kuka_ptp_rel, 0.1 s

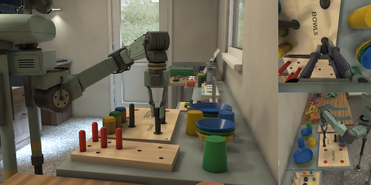R joints -46 108 69 114 -115 -100 31, 612 -109 101, 1 0 -100, 96 -26 1, 18. Torso joints 524. Base. Camera 501 -1107 351, 5 98 -18, 100 -5 -1

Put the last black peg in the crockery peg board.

PTP_REL {A1 0.00, A2 -0.04, A3 0.03, A4 0.06, A5 0.04, A6 0.03, A7 -0.04}
GRIP(9.1)
